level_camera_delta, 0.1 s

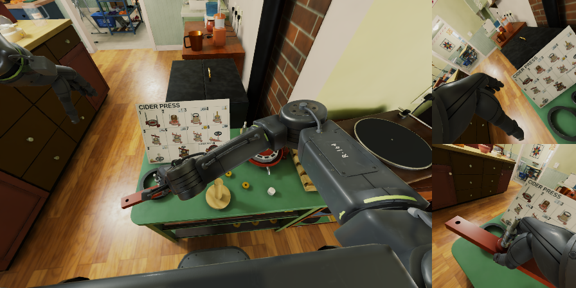R -167 471 198, -31 93 -20, -41 5 91, 26, tips 12 20 104, 17 59 105, 3 59 105, -11 58 102, -23 58 92. L -314 235 304, 0 100 0, 10 0 -99, 81, tips 13 10 103, 18 -89 104, 3 -90 105, -11 -90 102, -24 -88 86. Base. Head -6 52. Camera 647, 0 78 62, 100 0 0

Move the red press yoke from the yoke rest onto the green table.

R498563498500491500485t500526491i500486496m500493497r500497499l500499500 L500500500500500500500 B500500500
